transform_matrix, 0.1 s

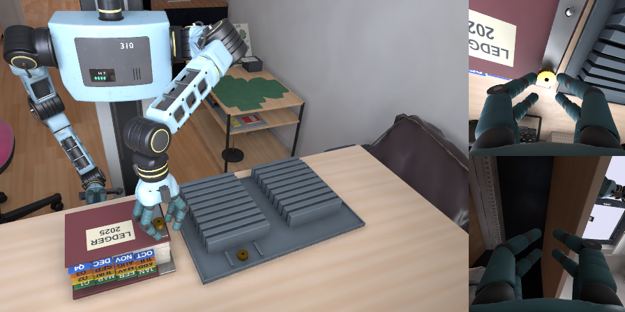R 267 -111 622, 98 15 13, -15 12 98, 16, tips 19 -16 131, 19 17 131, -19 16 131, -19 -16 131. L 578 81 859, 13 6 -99, -41 91 0, 28, tips 18 22 131, 19 -22 131, -19 -22 131, -19 22 131. Base. Camera 1111 73 1438, -77 23 -59, 25 97 6
right matrix: -0.129 -0.152 0.980 0.267 0.982 0.117 0.147 -0.111 -0.137 0.982 0.134 0.622; gripper: 0.016; thumb: 0.019 -0.016 0.131; index: 0.019 0.017 0.131; middle: -0.019 0.016 0.131; ring: -0.019 -0.016 0.131
left matrix: -0.904 -0.408 0.127 0.578 -0.404 0.913 0.056 0.081 -0.139 -0.001 -0.990 0.859; gripper: 0.028; thumb: 0.018 0.022 0.131; index: 0.019 -0.022 0.131; middle: -0.019 -0.022 0.131; ring: -0.019 0.022 0.131
base: 0.000 0.000 0.000

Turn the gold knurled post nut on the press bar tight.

right matrix: -0.129 -0.151 0.980 0.267 0.982 0.117 0.147 -0.111 -0.137 0.982 0.134 0.622; gripper: 0.017; index: 0.019 0.016 0.131
left matrix: -0.918 -0.376 0.128 0.578 -0.372 0.927 0.052 0.080 -0.138 0.000 -0.990 0.858; gripper: 0.020; thumb: 0.018 0.017 0.131; index: 0.019 -0.013 0.131; middle: -0.019 -0.017 0.131; ring: -0.019 0.017 0.131
